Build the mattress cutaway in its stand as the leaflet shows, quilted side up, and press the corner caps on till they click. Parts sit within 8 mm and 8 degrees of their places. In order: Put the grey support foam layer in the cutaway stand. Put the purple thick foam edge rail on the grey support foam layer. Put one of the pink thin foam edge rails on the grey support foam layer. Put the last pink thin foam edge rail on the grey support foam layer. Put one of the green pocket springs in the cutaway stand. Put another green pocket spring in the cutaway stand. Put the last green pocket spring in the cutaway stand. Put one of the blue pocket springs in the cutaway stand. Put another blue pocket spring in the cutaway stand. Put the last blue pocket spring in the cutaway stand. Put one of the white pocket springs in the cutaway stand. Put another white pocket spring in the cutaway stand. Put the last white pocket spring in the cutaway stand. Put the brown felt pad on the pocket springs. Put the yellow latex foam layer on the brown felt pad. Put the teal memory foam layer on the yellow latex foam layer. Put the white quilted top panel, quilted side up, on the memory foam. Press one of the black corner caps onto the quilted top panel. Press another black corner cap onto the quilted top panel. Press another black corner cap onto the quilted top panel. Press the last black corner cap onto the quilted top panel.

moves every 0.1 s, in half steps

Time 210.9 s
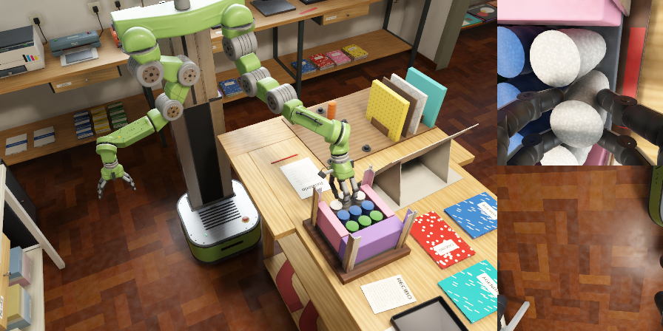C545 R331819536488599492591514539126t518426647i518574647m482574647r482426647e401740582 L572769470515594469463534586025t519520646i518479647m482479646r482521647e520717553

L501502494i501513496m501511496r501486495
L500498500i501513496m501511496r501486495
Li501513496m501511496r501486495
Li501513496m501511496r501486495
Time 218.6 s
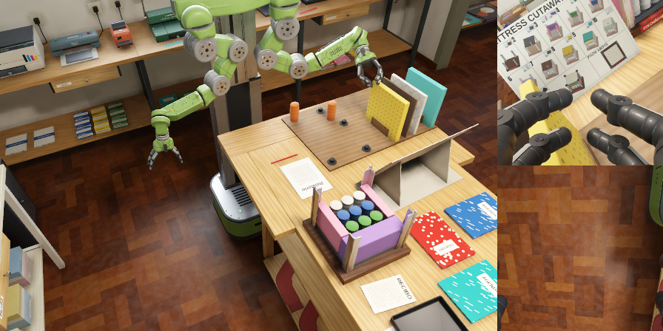C545 R381819578488599492591514539126t518426647i518574647m482574647r482426647e451740624 L627740615517539410409542501013t519516646i518486646m482486646r482514646e546743658

L509492605471480515500
L513508597471480515500
L517524588472480516500
L521546577471480518500i500499500
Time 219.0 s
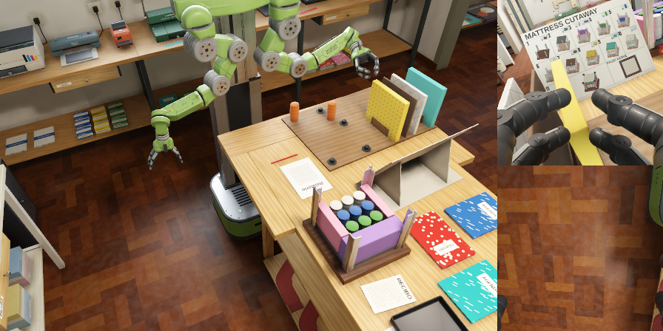C545 R381819578488599492591514539126t518426647i518574647m482574647r482426647e451740624 L630742634527523406407530480016t519516647i518485646m482484647r482516647e545744661

L526562567471480518500
L530576555472482519500
L532580543472482519500
L528574534474482518500
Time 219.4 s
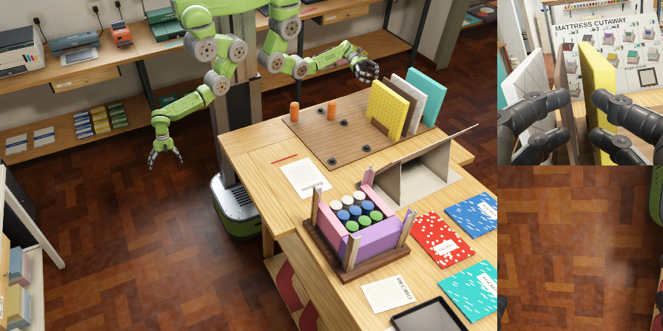C545 R381819578488599492591514539126t518426647i518574647m482574647r482426647e451740624 L637757645536508407407512465016t519516647i518484646m482484647r482516647e547749665

L522560526477484516500
L512536518483488511500
L504518509488492508500
hold
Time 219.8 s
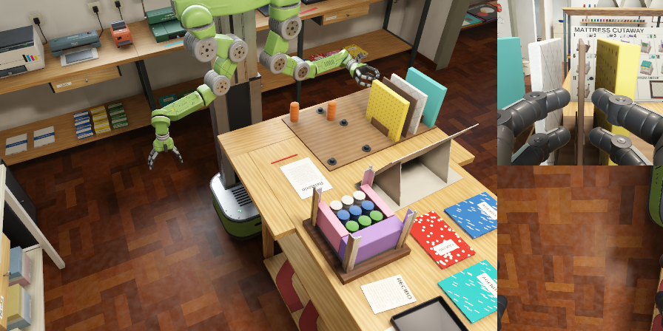C545 R381819578488599492591514539126t518426647i518574647m482574647r482426647e451740624 L640764648543500410410500457016t519516647i518484646m482484647r482516647e548751666

hold
hold
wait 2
L498500497
hold
